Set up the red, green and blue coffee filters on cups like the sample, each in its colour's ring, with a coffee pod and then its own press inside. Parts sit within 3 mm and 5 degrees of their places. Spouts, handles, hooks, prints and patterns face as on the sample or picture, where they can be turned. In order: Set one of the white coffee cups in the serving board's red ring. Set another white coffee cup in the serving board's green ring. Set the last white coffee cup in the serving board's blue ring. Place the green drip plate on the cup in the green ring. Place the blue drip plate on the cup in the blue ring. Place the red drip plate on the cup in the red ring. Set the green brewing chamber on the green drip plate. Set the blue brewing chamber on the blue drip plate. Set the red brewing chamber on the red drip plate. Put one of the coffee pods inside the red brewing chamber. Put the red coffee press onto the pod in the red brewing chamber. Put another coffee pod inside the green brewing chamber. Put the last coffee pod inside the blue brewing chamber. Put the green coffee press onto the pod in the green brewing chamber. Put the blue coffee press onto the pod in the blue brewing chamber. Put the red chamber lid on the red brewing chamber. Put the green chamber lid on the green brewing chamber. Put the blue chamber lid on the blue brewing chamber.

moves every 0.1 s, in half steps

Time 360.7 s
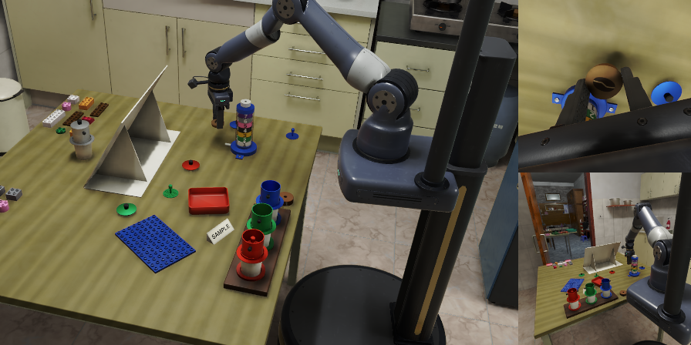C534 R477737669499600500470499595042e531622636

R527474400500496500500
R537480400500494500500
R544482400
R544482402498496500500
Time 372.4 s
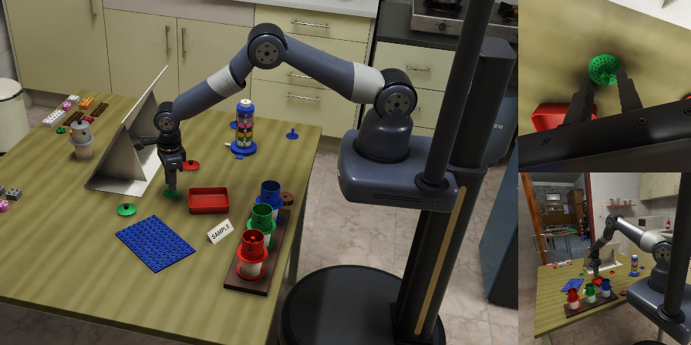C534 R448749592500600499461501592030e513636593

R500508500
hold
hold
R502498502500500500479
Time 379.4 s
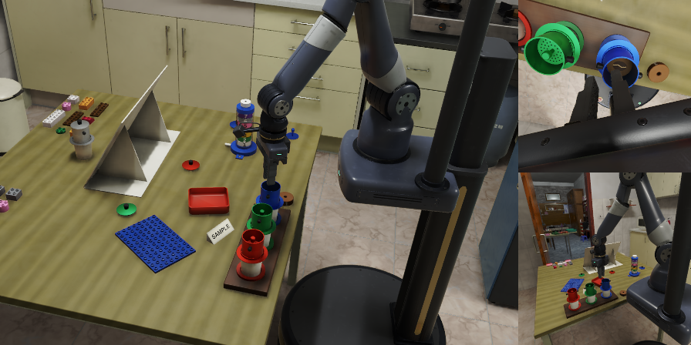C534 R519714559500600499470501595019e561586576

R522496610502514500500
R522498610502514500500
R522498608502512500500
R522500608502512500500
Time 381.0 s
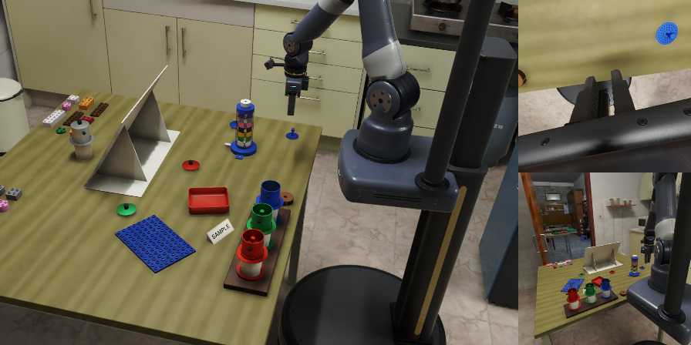C534 R536714651499600499509501600019e570584622

R520516608502512500500
R519528606502514498500
R517544599502514498500
R515560587502512500500
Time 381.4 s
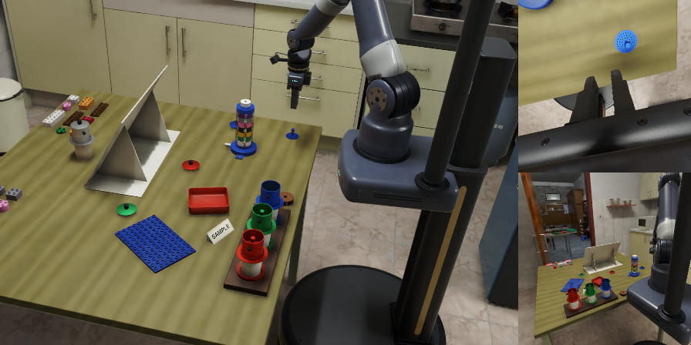C534 R541721676500600500520500598019e569591637

R513580569502512500500
R508588547502512500500
R504578526502510500500
R500556510502508502500
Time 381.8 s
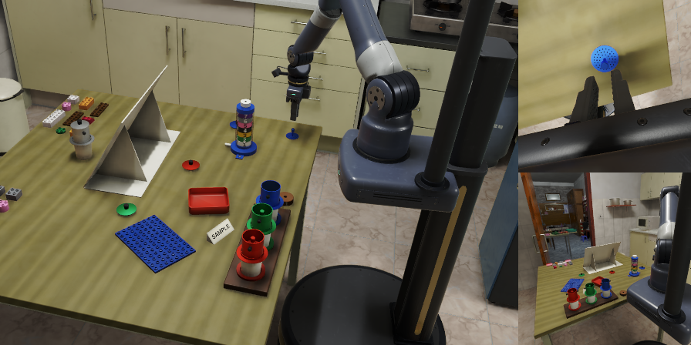C534 R543739685500600500528500596019e564604652

R500528502
R500506500500500500500
R500498498
R500500498500500500500
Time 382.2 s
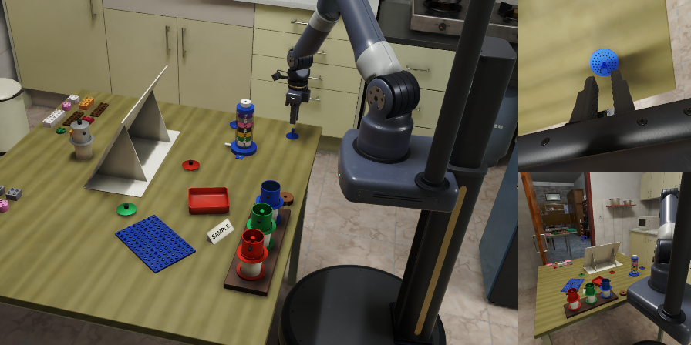C534 R543741685500600500529500596019e563607654

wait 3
R502498498
hold
hold
R500500498
hold
R500506498500500500511
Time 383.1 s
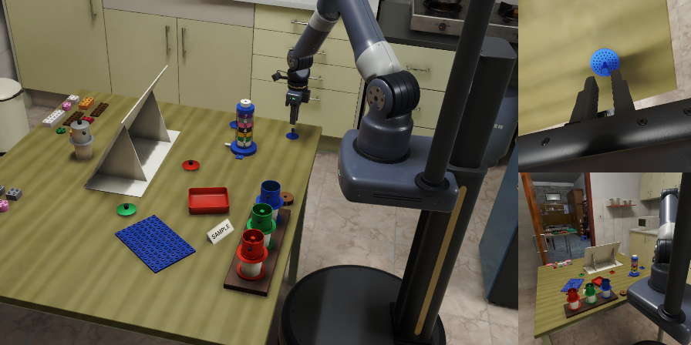C534 R543741685500600500529500596019e563607654

R502516500
R502528500
R500534498
R500532498
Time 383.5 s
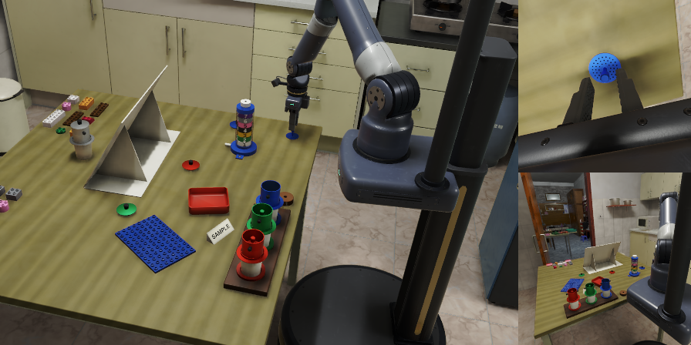C534 R543747685500600500529500596030e561611656

R502524498
R502514500
hold
hold
hold
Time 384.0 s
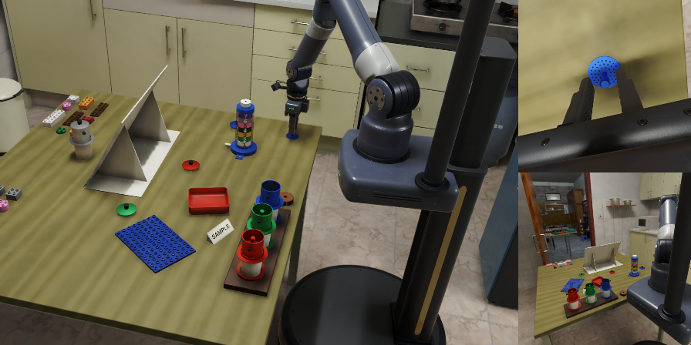C534 R543750685500600500529500596030e560614658

R500498498500500500479
hold
hold
hold
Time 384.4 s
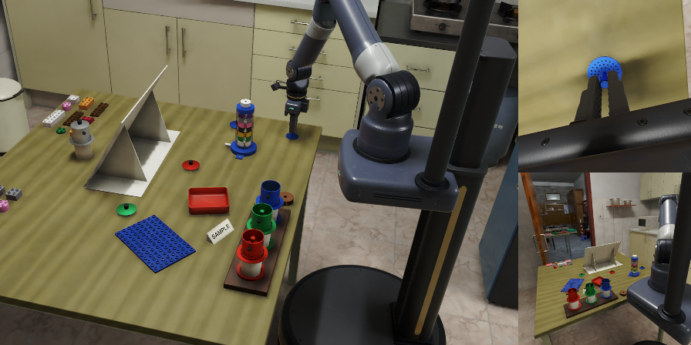C534 R543750685500600500529500596011e560614658

R502500500
R502500500500500500497
R502488500
R500468500
R499440496
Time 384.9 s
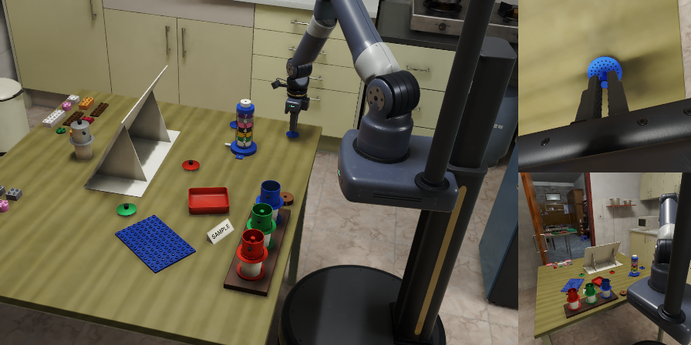C534 R543747685500600500529500596010e561611657

R500414492
R499396486
R496394474
R493400457
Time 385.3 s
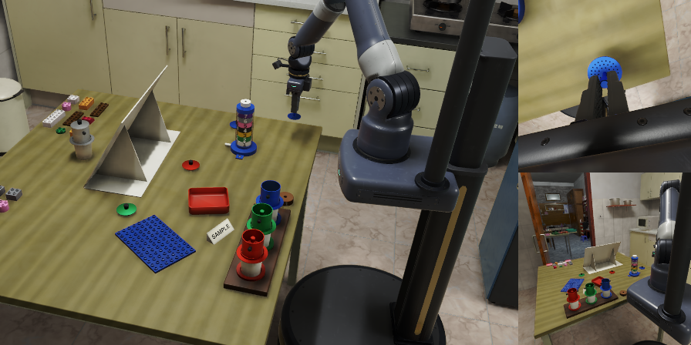C534 R542726682500600500529500596010e567596644

R489412441
R486428425
R484446409
R482466400
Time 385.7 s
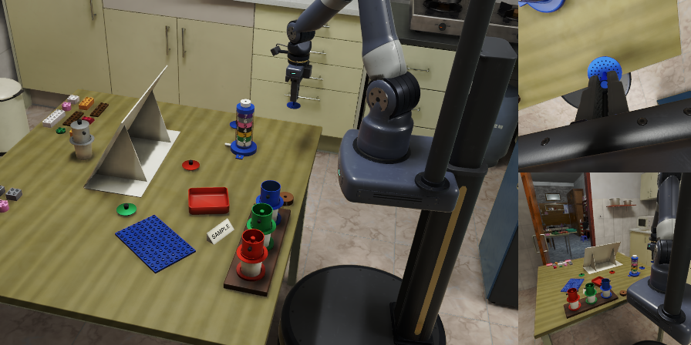C534 R539710666500600500529500596010e573585626

R481484394
R480494392
R480500392
R481500394
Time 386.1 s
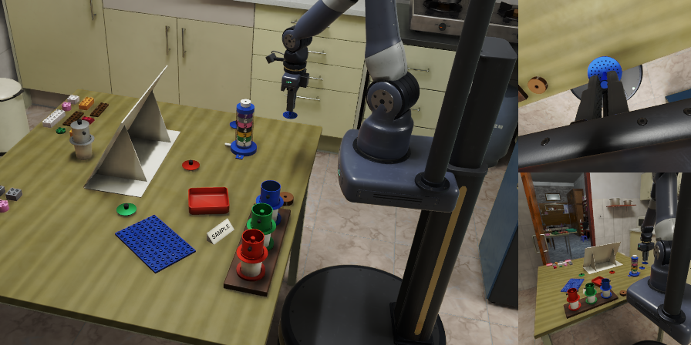C534 R535708642500600500529500596010e574580613

R478500392
R478500392
R480502392
R480502392
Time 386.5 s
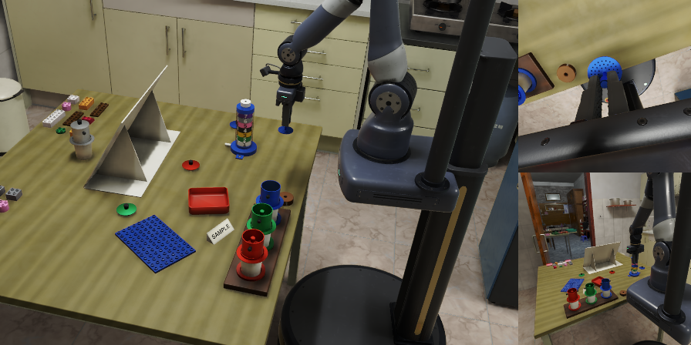C534 R531708618500600501529500596010e574579603

R478500390
R478500392
R478500392
R478502392
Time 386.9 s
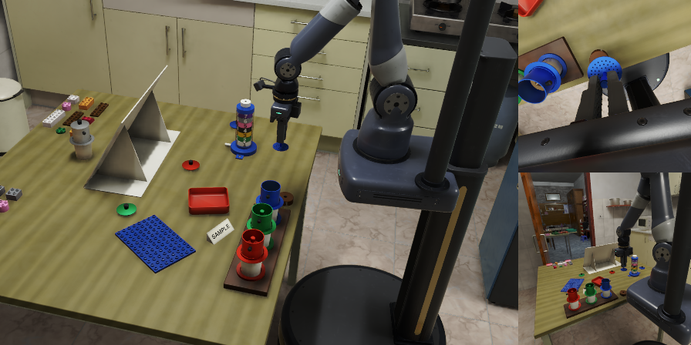C534 R526708594500600500529500596010e573579594

R478504392
R478506392
R479510394
R482518410
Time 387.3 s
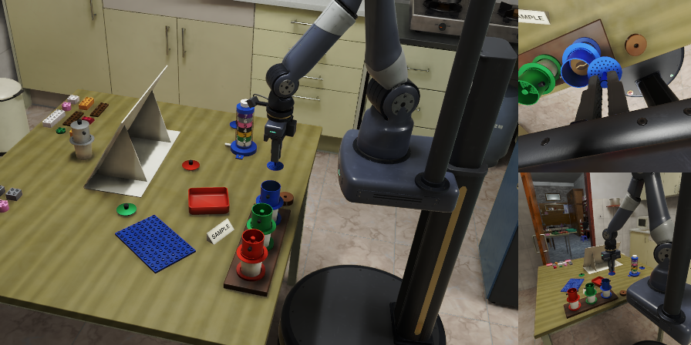C534 R522709570500600500529500596010e568581585

R486524437
R492522465
hold
hold
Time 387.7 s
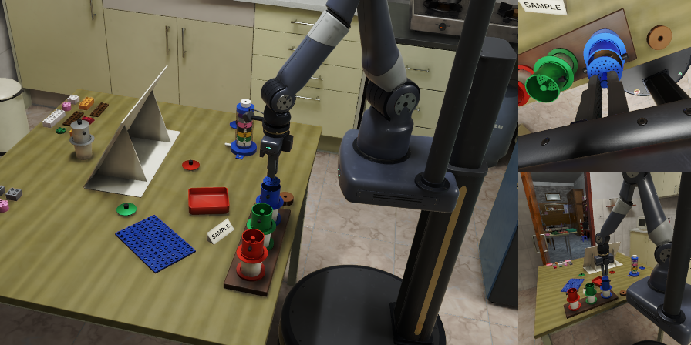C534 R520713561500600500529500596010e563584579

hold
hold
hold
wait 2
R499512504500500498500
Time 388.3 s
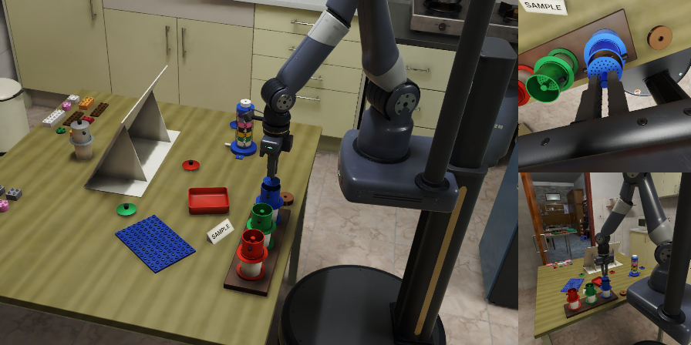C534 R520713561500600499529501596010e563584580

R497524505499500496500
R497526503499500496500
R500522502499500496500
R502520502497500497500
